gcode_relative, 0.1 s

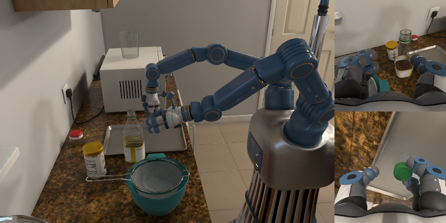R 668 -187 99, 11 1 -99, -42 91 -4, 48, tips 0 -33 116, 23 37 116, -23 38 117. L 657 193 261, 95 -19 -26, -21 -97 -8, 62, tips 0 50 116, 15 -35 117, -15 -35 117. Camera 656 1132 770, -5 -89 -45, -100 7 -2

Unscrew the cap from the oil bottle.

T1 G91 G1 X-14.4 Y-13.8 Z11.4 A0.0 B0.0 C0.0 S51.5
T1 M100 (index) -2.9 -0.8 -0.2
T1 M100 (middle) 1.3 -0.8 0.3
T2 G91 G1 X11.8 Y16.0 Z-7.6 A0.1 B5.3 C0.5 S48.3
T2 M100 (thumb) 0.0 -2.6 0.0
